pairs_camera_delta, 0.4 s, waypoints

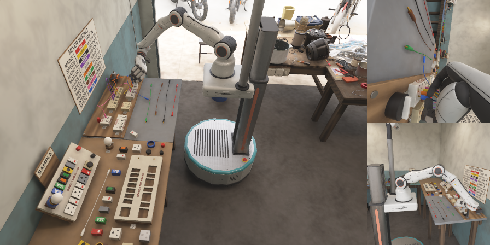R -380 -300 1809, -65 76 3, 58 53 -62, 0, tips 24 53 154, 26 78 156, 9 65 88, -14 61 79, -31 60 72. Base. Camera 1132, 0 -71 -71

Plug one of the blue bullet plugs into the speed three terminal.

position x=+3 y=+5 z=+5 rotation rx=+0.0 ry=+0.0 rz=-0.1 thumb thumb_x=+6 thumb_y=+29 thumb_z=-17 index index_x=+6 index_y=-27 index_z=-19 middle middle_x=+0 middle_y=-1 middle_z=+1 ring ring_x=+0 ring_y=+0 ring_z=+0 little little_x=+0 little_y=-1 little_z=+1 | base forward=+0 left=+0 turn_left=+0.0
